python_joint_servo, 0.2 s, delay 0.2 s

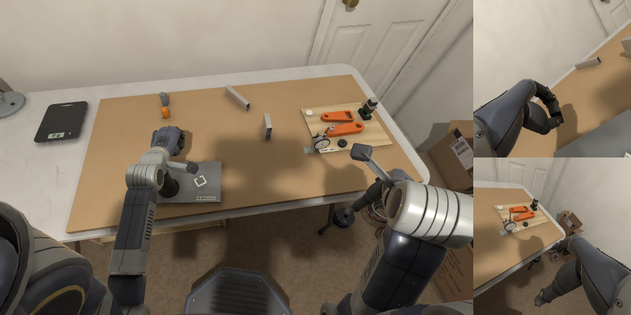R joints -13 4 12 144 -22 -113 35, 340 -252 252, 13 13 -98, 70 -72 0, 96, tips 15 -12 123, 21 106 124, 4 106 125, -13 107 122, -28 104 102. L joints -17 -7 25 104 6 -33 -4, 518 254 120, 46 4 -89, -88 -8 -46, 19, tips 15 -28 125, 24 -62 126, 6 -62 125, -10 -43 56, -22 -42 51. Torso joints 620. Base. Head 7 57. Camera 102 9 715, 54 7 -84, 13 -99 0
right.servo_j([-0.225, 0.076, 0.213, 2.521, -0.386, -1.975, 0.604])
right.gripper.move(0.096)
right.move_thumb(0.015, -0.012, 0.123)
right.move_index(0.021, 0.106, 0.124)
right.move_middle(0.004, 0.106, 0.125)
right.move_ring(-0.013, 0.107, 0.122)
right.move_little(-0.028, 0.104, 0.102)
left.servo_j([-0.302, -0.116, 0.432, 1.810, 0.109, -0.576, -0.064])
left.gripper.move(0.019)
left.move_thumb(0.015, -0.028, 0.125)
left.move_index(0.024, -0.062, 0.126)
left.move_middle(0.006, -0.062, 0.125)
left.move_ring(-0.010, -0.043, 0.056)
left.move_little(-0.022, -0.042, 0.051)
torso.move(0.620)
base.move(0.000, 0.000, 0.000)
head.move(0.129, 0.989)

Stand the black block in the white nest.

left.servo_j([-0.321, -0.073, 0.549, 1.859, 0.452, -0.868, -0.541])
left.gripper.move(0.004)
left.move_thumb(0.016, -0.046, 0.119)
left.move_index(0.023, -0.053, 0.123)
left.move_middle(0.006, -0.054, 0.121)
left.move_ring(-0.010, -0.044, 0.055)
